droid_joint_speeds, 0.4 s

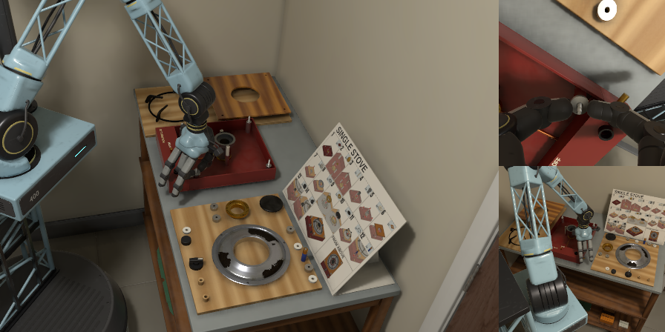R joints -77 39 -44 126 50 35 108, 449 340 73, 0 1 -100, -37 -93 -1, 16, tips 0 -23 158, 30 110 167, 0 16 161, -30 110 167. Torso joints 482. Base. Camera 999 -851 1247, -23 72 -65, 93 37 8

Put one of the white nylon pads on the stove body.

[0.00, 0.00, 0.00, 0.00, 0.00, 0.00, 0.00, 0.92, 0.000, -0.002, 0.004, 0.000, 0.000, 0.000, 0.000, 0.004, 0.003, 0.000, 0.000, 0.000, 0.000, 0.000, 0.000, 0.000]
